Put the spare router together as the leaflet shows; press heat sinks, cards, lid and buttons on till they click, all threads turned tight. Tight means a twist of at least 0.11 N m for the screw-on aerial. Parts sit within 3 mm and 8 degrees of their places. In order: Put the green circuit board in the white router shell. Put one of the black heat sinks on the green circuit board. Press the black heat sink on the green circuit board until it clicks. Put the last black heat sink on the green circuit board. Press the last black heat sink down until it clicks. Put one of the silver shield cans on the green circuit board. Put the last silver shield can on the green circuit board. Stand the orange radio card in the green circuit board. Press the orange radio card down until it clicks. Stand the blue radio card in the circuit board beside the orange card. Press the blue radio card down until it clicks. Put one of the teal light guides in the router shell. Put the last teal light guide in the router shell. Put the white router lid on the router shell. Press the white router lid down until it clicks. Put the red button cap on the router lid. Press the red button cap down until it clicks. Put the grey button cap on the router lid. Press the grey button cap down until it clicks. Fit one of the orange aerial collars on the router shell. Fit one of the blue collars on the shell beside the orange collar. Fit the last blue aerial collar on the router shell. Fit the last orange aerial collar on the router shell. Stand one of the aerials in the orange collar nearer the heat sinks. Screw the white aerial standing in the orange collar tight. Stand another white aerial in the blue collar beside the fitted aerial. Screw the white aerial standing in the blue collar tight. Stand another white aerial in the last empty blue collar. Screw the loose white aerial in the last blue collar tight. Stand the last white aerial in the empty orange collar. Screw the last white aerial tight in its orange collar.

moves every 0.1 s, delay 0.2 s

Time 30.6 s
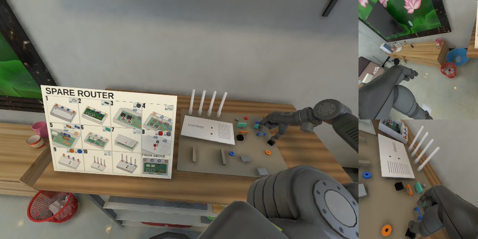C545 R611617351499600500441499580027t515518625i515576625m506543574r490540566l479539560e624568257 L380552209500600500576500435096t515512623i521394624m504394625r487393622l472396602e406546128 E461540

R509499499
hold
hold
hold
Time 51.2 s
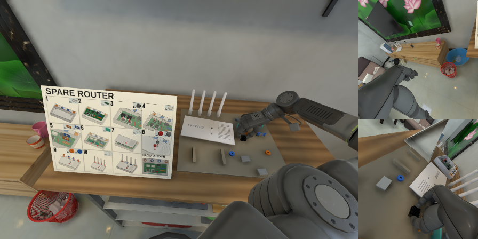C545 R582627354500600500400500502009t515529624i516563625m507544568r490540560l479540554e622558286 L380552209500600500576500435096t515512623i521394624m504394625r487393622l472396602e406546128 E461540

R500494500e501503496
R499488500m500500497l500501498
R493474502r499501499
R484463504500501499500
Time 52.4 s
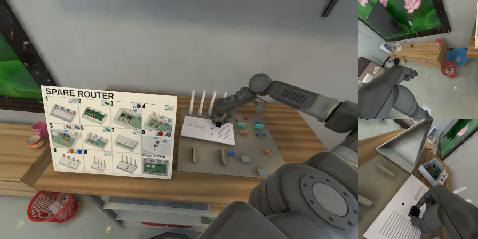C546 R542613364500600499401500514010t515529624i516563625m507545562r489542556l478542551e615555303 L380551209500600500576500435096t515512623i521394624m504394625r487393622l472396602e406546128 E461540

R433499518501506500500
R434499519501506500500
R436500522500506500500
R437500525500506501500
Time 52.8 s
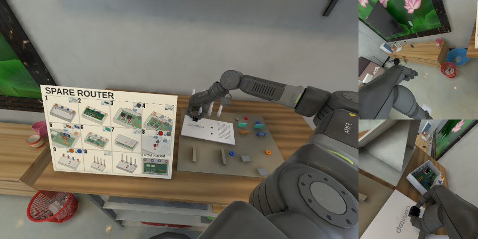C546 R516613371501600500402501522010t515529624i516563625m507545562r489542556l478542551e603554320 L380552209500600500576500435096t515512623i521394624m504394625r487393622l472396602e406546128 E461540

R437499528500506501500e449498538
R438499528501506500500
R438498529501506500500
R439499526501506500500
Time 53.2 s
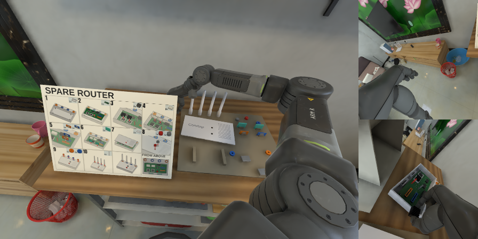C546 R495613379500600499404500529010t515529624i516563625m507545562r489542556l478542551e583554334 L380552209500600500576500435096t515512623i521394624m504394625r487393622l472396602e407546127 E461540

R437499520501506500500
R435499513501506500500e439497516
R434499506500506500500e439496511
R437501502501506500500e442498506
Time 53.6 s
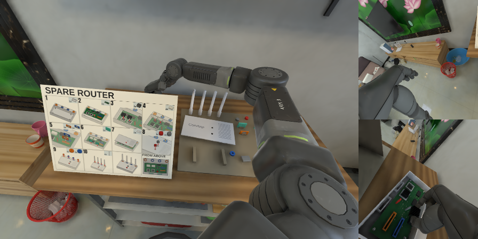C546 R467613387500600499407501537010t515529624i516562625m507545562r489542556l478542551e560554342 L380552209500600500576500435096t515512623i521394624m504394625r487393622l472396602e407546127 E461540

R451513500501505500500e453505502
R468525499e466511500
R487525500
R497516501
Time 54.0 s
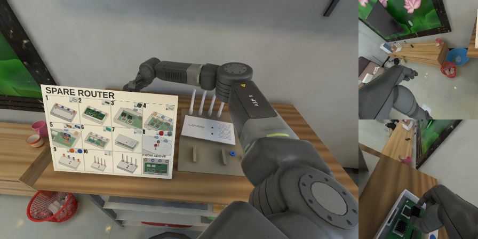C546 R450618387501600500409501542010t515529624i516562625m507545562r489542556l478542551e541556344 L380552209500600500576500435096t515512623i521394624m504394625r487393622l472396602e407546128 E461540

R501506501t503517495r500501500
R502501500500501501500
hold
hold
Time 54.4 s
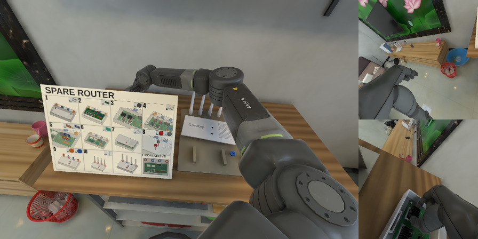C546 R449622387500600500409500542010t516529624i516562625m507545562r490543556l478542551e539558344 L380552209500600500576500435096t515512623i521394624m504394625r487393622l472396602e407546127 E461540

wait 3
R503499500
hold
hold
R501499499
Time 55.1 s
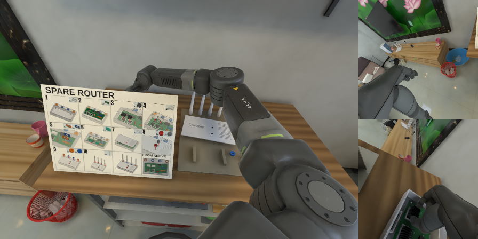C546 R449622387500600500410500543010t516529624i516562625m507545562r490543556l478542551e540558344 L380552209500600500576500435096t515512623i521394624m504394625r487393622l472396602e407546128 E461540

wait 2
R501499500500499500500
R501501500500497500500
R501503500500496500500
R501504500501497500500
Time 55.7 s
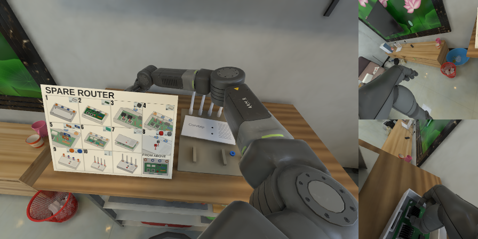C546 R449622387500600500409500541010t516529624i516562625m507545562r490543556l478542551e540558344 L380552209500600500576500435096t515512623i521394624m504394625r487393622l472396602e407546128 E461540

R501504500501498500500
R501504500
R501503500
hold
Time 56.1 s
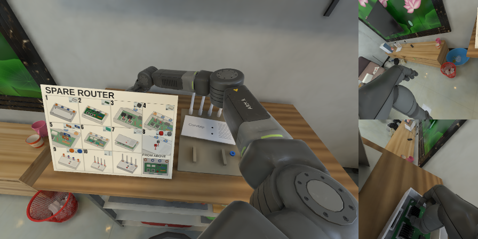C546 R450624387500600501408500538010t516529624i516562625m507545562r490543556l478542551e540559344 L380552209500600500576500435096t515512623i521394624m504394625r487393622l472396602e407546127 E461540

hold
R501500500t500510498i501491498
R501499500t500501500i500499500
R501498500t500499500i500501500
R501497500t500498500i500501500
R501494500t500498500i500502500
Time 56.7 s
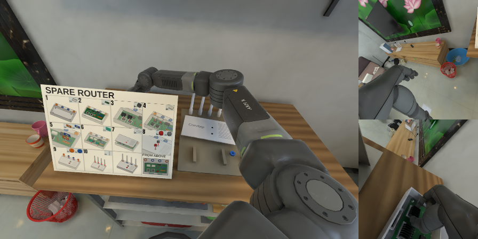C546 R449624387500600501408500538011t516528625i515564626m507545562r490543556l478542551e539559344 L380552209500600500576500435096t515512623i521394624m504394625r487393622l472396602e407546128 E461540

R501491500t500498500i500502500
R501490500t500498500
R501492500t500499500i500502500m500499504r500498503l500499503
R501494500m500499506r500497504
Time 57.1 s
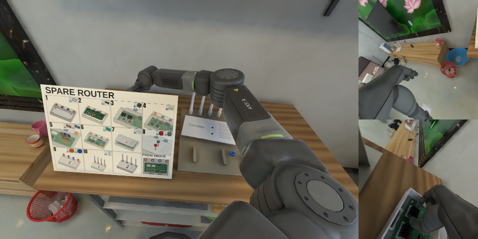C546 R450622387500600501408500538015t516525624i515566626m507545562r490543556l478542551e540558344 L380552209500600500576500435096t515512623i521394624m504394625r487393622l472396602e407546127 E461540

Rt499500500m499500506r500498506l501498506
Ri500501500m499500506r500500504l501499504
Rm500500505r500500503l500500503
Rm500499504r500500502l500500502
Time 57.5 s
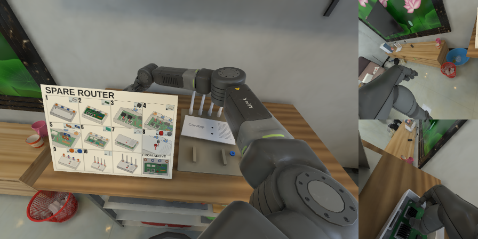C546 R450620387500600501408500538016t516525624i515568626m506544568r490540561l478540555e540558344 L380552209500600500576500435096t515512623i521394624m504394625r487393622l472396602e407546127 E461540

Rt500506500i500494500m500500503r500500503l501499503
R500500499r500500503
Ri500493500
R501501499t500501500i500497499
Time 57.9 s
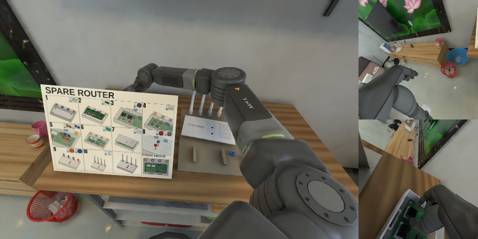C546 R450620387500600501408500538012t515528625i516566626m506543573r490540565l479539559e540558344 L380552209500600500576500435096t515512623i521394624m504394625r487393622l472396602e407546127 E461540

R501503500t500505499i501493498m500500499r500500499l500501499
R501507500t500502500i500499500m500500501r500499500l500501500
R501510500t500503499i500497499m499500500r501500500
R501513500t501509497i501492497m500500498r500500498l500500498
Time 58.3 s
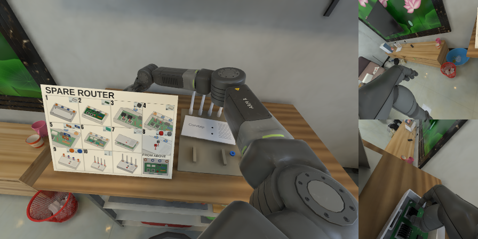C546 R450622387500600501408500538004t515532624i516559625m506544574r490540566l479539559e540559344 L380552209500600500576500435096t515512623i521394624m504394625r487393622l472396602e407546128 E461540

R502517500t501516495i502486495m500500497r500500497
R502520499t501513496i502489496m500500497
R503522499t501506499i501495499m500500497r500500497l501501498
Rt500505499i500497500m500500497l501501498
